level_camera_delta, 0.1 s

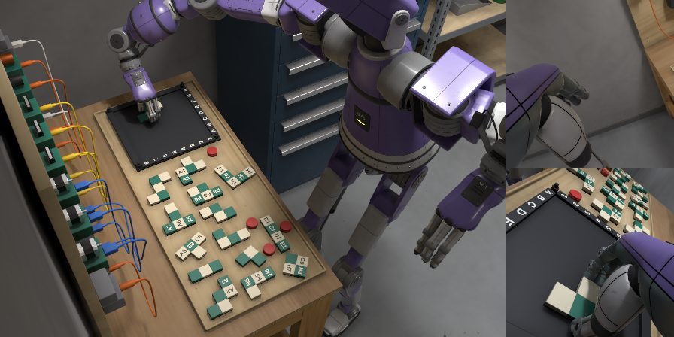R -280 1228 1220, 1 100 0, 48 0 -88, 51, tips 15 14 124, 24 79 125, 6 79 125, -10 42 56. L 347 826 538, 0 100 0, 76 0 65, 96, tips 15 12 123, 21 -106 124, 4 -106 125, -13 -107 122. Base. Camera 1260, 2 77 63, 100 -2 0

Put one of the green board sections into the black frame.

R500503500500500500486t501515498i499492499m500492498r500499500 L500500500
